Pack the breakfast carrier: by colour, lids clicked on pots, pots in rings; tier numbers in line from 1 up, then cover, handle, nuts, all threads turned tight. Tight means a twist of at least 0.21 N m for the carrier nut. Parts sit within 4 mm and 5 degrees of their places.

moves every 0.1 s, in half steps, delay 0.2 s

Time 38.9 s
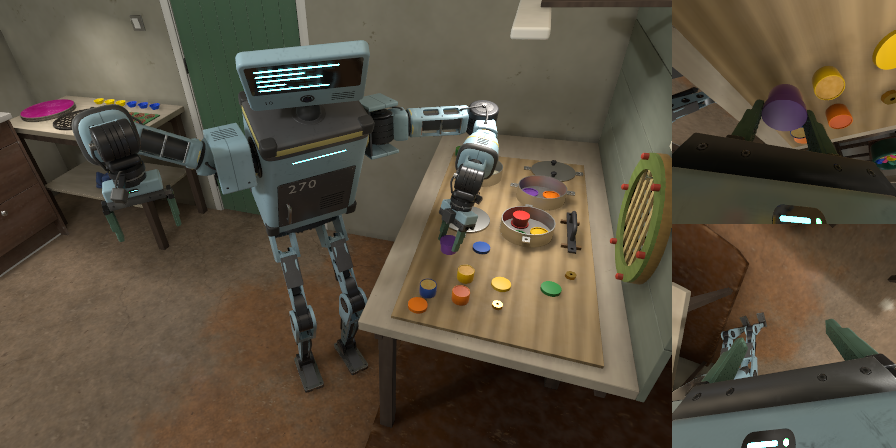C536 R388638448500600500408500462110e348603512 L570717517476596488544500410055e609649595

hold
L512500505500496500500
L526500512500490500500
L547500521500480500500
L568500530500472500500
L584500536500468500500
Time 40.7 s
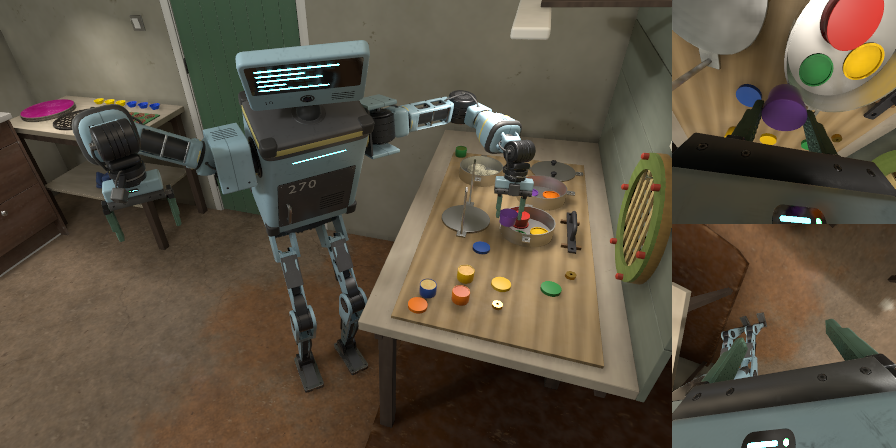C536 R388638448500600500408500462110e348603512 L629716550493596474597501477055e599652634

L567500575499464498500e483510531
L562500579500462500500e482512527
L558498580500462500500e482506525
L555498583502462499500e482502525
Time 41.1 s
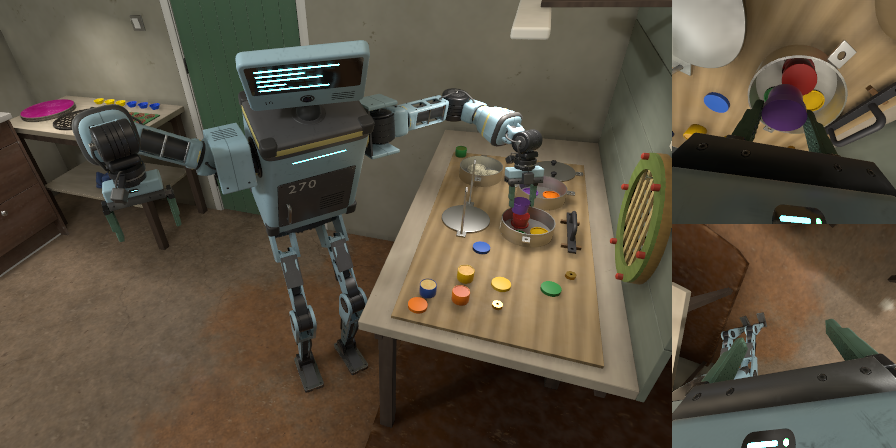C536 R388639448500600500408500462110e348603512 L645716566501596474600500506055e594654641

L551500586502462499500e483506523
L547498587500464500500
L545500592500464500500
L543500594500462500500
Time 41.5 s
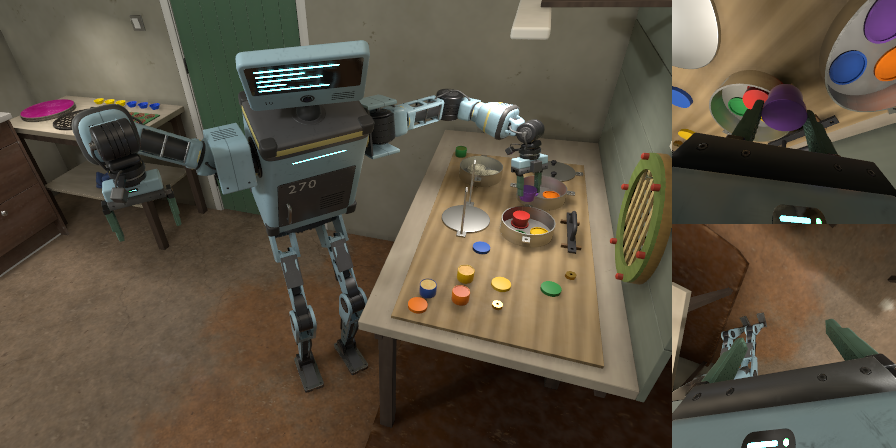C536 R388638448500600500408500462110e348603512 L657716585508597475594500534055e591654646

L542498590500462500500
L539500585502466499500e494504508
L534500574502470499500
L524500554500478500500
